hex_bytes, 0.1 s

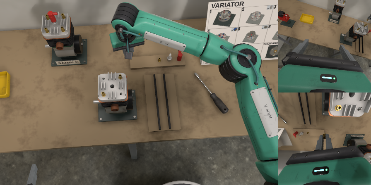R -46 865 499, 0 100 0, -96 0 -27, 9. L -354 751 54, -16 64 76, 98 1 20, 110. Base. Camera 1113, -1 93 37, 100 1 0

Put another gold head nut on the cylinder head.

84690877B8048025E3FF9800800800800800800000800800800
